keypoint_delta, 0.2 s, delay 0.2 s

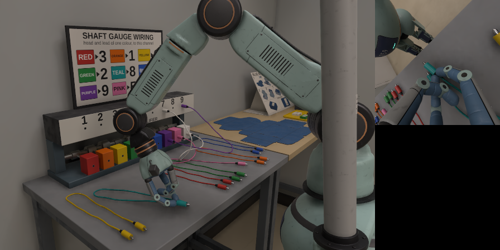R -33 416 704, 47 86 -18, -81 50 31, 14, tips 0 27 100, 9 0 142, -8 0 142. Base. Camera 1295, 0 27 96, 100 -1 0

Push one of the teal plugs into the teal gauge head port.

R482412510497508535517494519t500500500i487499494m513499493 B500500500
